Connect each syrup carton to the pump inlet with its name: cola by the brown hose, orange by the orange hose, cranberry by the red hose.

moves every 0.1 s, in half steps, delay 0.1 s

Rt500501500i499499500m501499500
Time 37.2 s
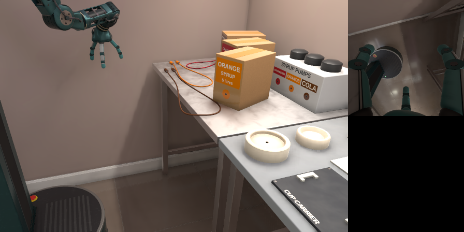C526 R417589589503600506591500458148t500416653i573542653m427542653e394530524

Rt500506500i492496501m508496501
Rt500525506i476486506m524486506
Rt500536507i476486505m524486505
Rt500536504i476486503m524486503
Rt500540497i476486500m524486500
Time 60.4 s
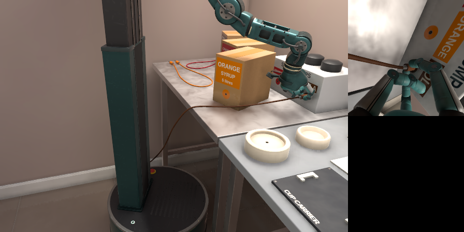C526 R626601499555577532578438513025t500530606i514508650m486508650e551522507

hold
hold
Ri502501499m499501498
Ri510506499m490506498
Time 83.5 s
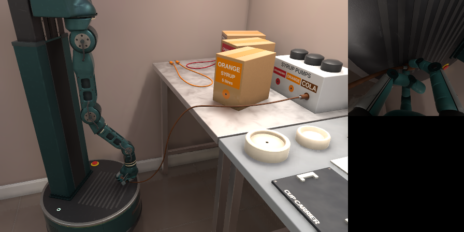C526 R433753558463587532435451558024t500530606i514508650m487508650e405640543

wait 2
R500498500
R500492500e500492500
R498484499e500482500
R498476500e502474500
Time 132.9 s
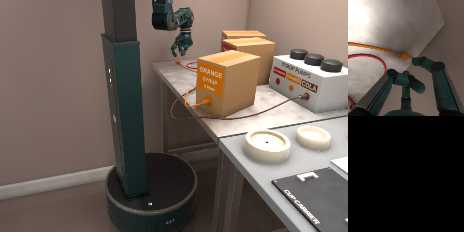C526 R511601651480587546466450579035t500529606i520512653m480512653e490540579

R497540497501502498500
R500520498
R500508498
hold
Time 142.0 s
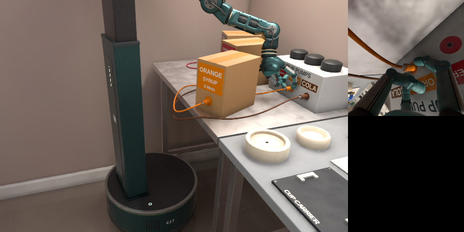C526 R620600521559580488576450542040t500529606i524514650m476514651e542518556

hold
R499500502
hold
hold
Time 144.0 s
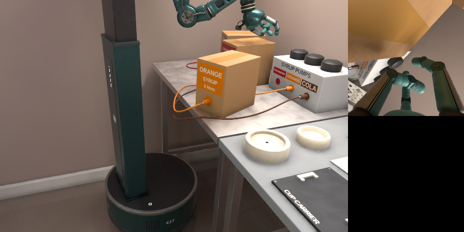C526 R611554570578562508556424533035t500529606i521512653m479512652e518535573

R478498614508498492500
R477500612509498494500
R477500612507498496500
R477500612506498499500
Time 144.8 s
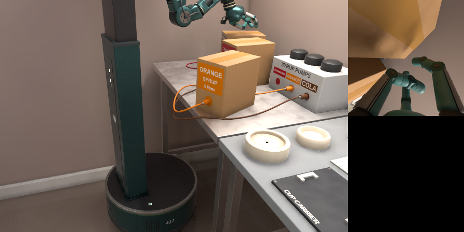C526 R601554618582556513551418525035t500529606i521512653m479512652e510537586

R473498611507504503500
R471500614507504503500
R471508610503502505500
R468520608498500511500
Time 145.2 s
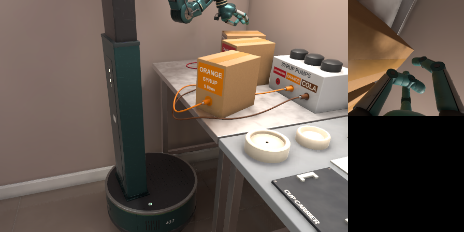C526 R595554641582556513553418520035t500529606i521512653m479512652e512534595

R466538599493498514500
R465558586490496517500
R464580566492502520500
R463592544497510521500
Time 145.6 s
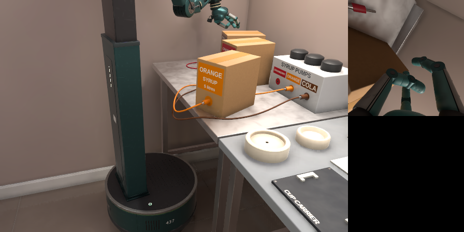C526 R588563661576565510561425524035t500529606i521512653m479512652e515529607

R461598519505518521500
R462596503510524518500
R466588494512526516500
R469582491511526514500
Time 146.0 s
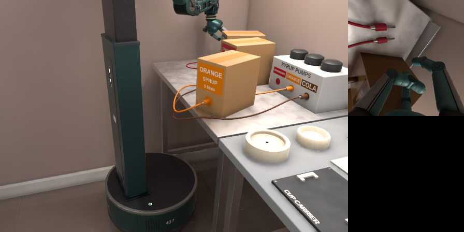C526 R580584664567574502573433512035t500529606i521512653m479512652e515527612

R475576490511522512500
R481568490508516508500
R490544494505508505500
hold
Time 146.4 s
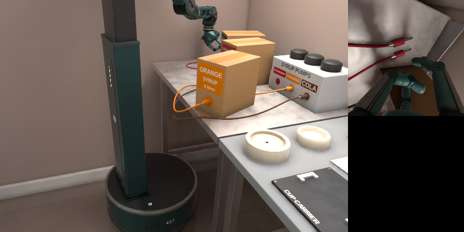C526 R575599662562579497578438497035t500529606i521512653m479512652e515527611

R500502500
R500500500500500500500
hold
hold
R502528500500494500500
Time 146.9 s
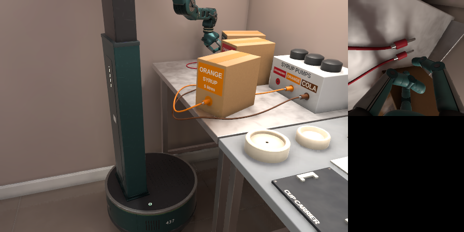C526 R575600662562579497579438496035t500529606i521512653m479512652e515527611

R503554497500490500500
R503556497500490500500
R502540500
R500520500
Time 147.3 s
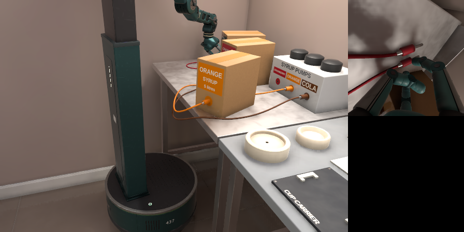C526 R575608662562579500579438500035t500529606i521512653m479512652e517526613

hold
hold
hold
R500502498
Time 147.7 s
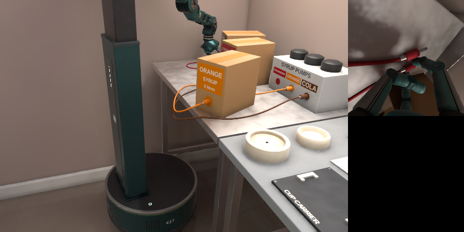C526 R575611662562579500579438500035t500529606i521512653m479512652e518525614

hold
Ri491495500m508495500
Ri481489491m519489491
Ri480488488m520489489
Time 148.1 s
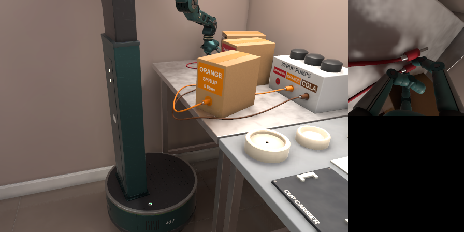C526 R575611661562579500579438500033t500529606i519511653m481511652e518525614

Ri480488487m520489487
Rm520489487
Ri480489487m519489487
hold
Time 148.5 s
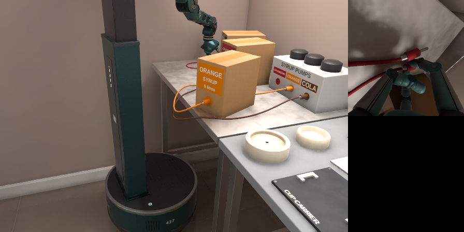C526 R575611661562579500579438500025t500529606i515509651m487508650e518525614

hold
hold
hold
hold
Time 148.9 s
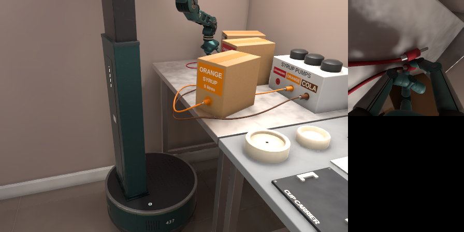C526 R575611661562579500579438500025t500529606i516509651m487507649e518525614

R500476502
R499454504500498500500
R489440507500492498500
R479440507499486496500
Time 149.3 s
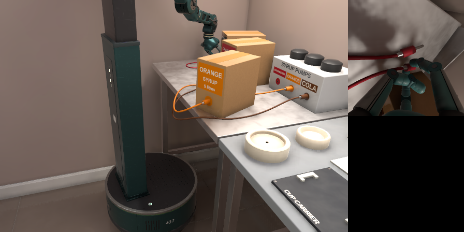C526 R575606662562579501579438501025t500529606i516509651m488507649e516526612

R465446510496476493500
R453454511495468489500
R441460504496464491500
R434466489499466494500
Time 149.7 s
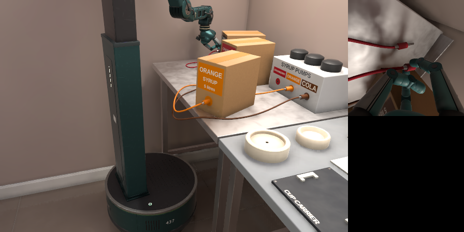C526 R568595664564576510575435514025t500529606i516509651m488507649e509532606

R434478456503476503500
R439490426507488513500
R449500407511504522500
R456506400514514523500
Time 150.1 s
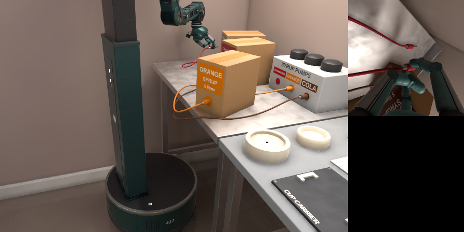C526 R555590657560577522572436526025t500529606i516509651m488507649e499538592

R459506397510514514500
R461502398502508501500
R473496395496500501500
R486494390497492505500
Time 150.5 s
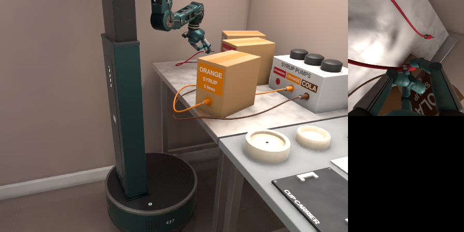C526 R546591636553581524580443516025t500529606i516509651m488507649e488540574

R501500391503488512500
R507508391510486516500
R510516395517488512500
R509520397520488506500
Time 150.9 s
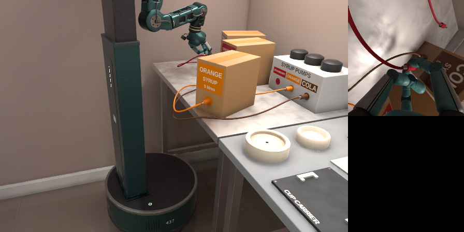C526 R545590613545584530583448521025t500529606i516509651m488507649e476539568

R496518396514490499500
R485510393505494495500
R477504393494500491500
R479500392485504489500
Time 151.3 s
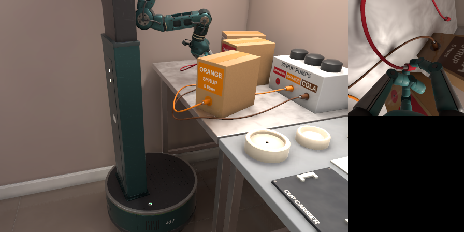C526 R544593592541581542582447521025t500529606i516509652m488507649e469538577

R487502392478510487500
R497506394474514484500
R513520417474514484500
R528536444478512487500
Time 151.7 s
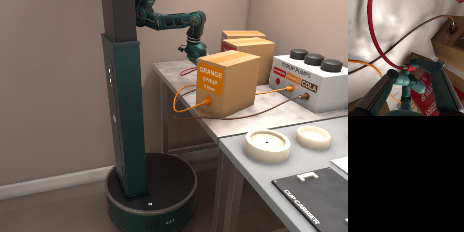C526 R541594570551580530578442524025t500529606i516509652m488507649e467536586

R528532471488508493500
R514516489
hold
R500500500498500500500
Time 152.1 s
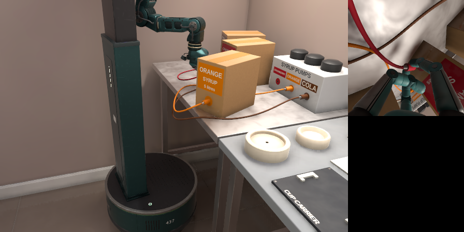C526 R546599562558579520575439525025t500529606i516509652m488507649e468537586

R500500500
hold
hold
R513506501500500498500
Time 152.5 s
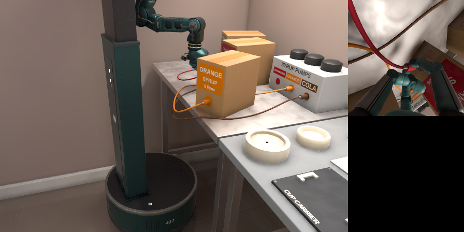C526 R546599562558580519575439525024t500529606i516509652m488507649e468537586

R528512504501498496500
R534510506501498496500
R530506507
R529502510
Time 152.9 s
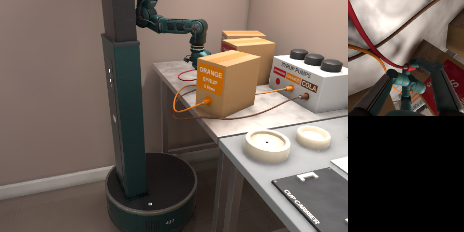C526 R550601563559578520574438526025t500529606i516509652m488507649e470537584

R531500511
R527498508
R515498505
hold
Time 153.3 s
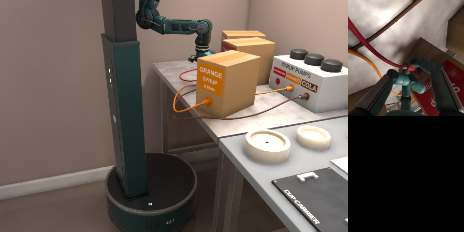C526 R555601565559579520574438526024t500529606i516509651m489507648e473538581

hold
hold
hold
R515500505
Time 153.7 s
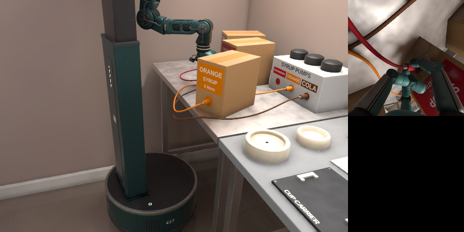C526 R556601565559578520574438526024t500529606i516509651m488507648e474538581

R529500508
R533498511
R538498512
R537500510
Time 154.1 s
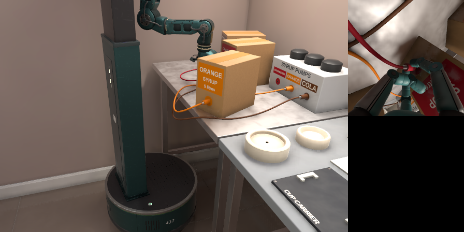C526 R557601565558579520575439525024t500529606i516509651m489507648e475539580

R530500507
R509500502
R495500497
R495500497
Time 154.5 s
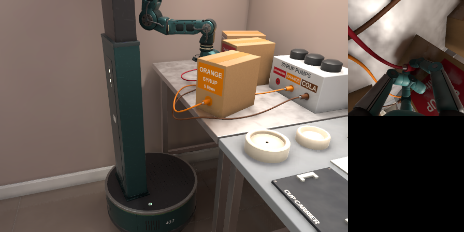C526 R560601566559578520574438526024t500529606i515509650m488507648e476539579

R495500497
hold
hold
Ri508504500m490506498
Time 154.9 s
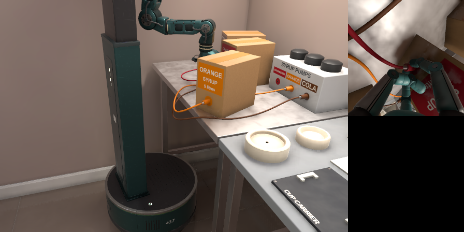C526 R559601566559578520574437526025t500529606i516509651m488507649e476539580

Ri511506499
Ri510506498m490506498
Ri507504500m492505501
Ri499499502m498501504
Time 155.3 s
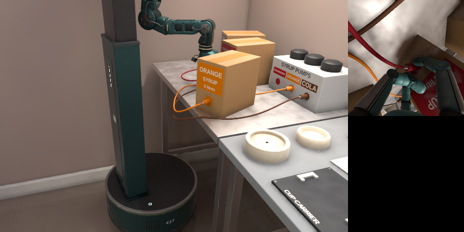C526 R559601566559578520574438526039t500529606i525514649m478513646e476539580

Ri496498503m502499504
Ri495497502m504498504
hold
hold
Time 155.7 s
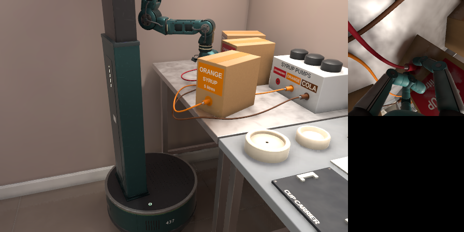C526 R559601566559578520574438526037t500529606i522513652m478512651e475539580

hold
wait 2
R485466495
R467436498502498501500
R451438520508490506500
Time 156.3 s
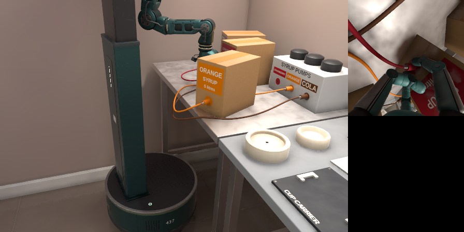C526 R558599565559578520574438526035t500529606i521512652m480512652e475539580

R446464550515480511500
R453494579520474514500
R467514596520472516500
R478520606514476517500
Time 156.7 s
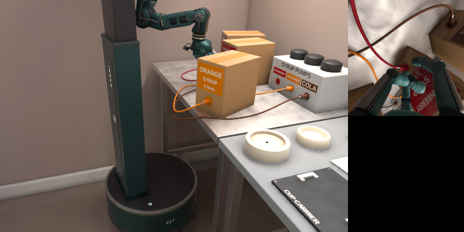C526 R547590574551579533575440529035t500529606i521512652m480512652e469537582

R485518610508482517500
R504508612500486508500
R522500610496488499500
R540496608489492490500
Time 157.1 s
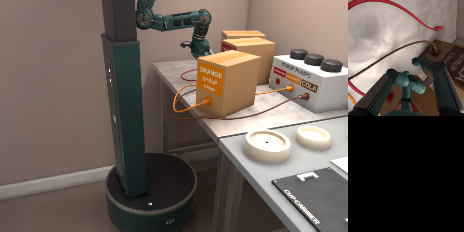C526 R544594597537582544576446536035t500529606i521512652m480512652e470538574

R544498609486496485500
R526490611490494484500
R504482614495490487500
R504490614494496493500m500500501
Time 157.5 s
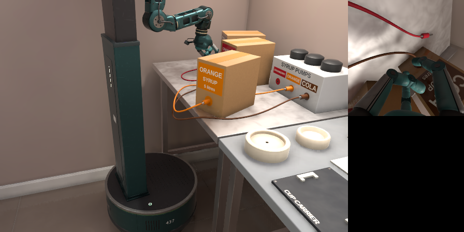C526 R551593619543582538569443545035t500529606i521512652m480512652e482540571

R518510611491506498500
R526536591490510502500
R522552565493510504500
R512538534
